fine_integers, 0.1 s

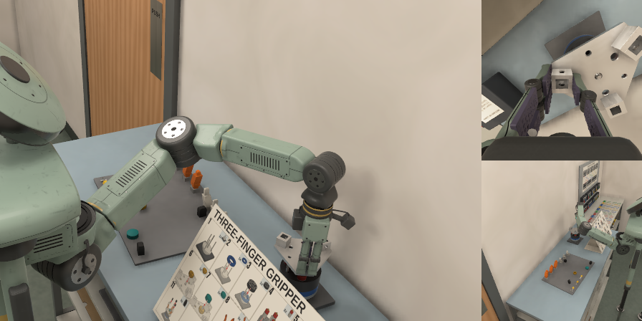R 704 -220 156, 1 1 -100, 57 82 2, 26. Base. Camera -15 -936 1014, 49 70 -52, 84 -53 9
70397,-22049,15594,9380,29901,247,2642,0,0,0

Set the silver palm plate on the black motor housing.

70397,-22049,13894,9369,29890,312,1440,4,2,0
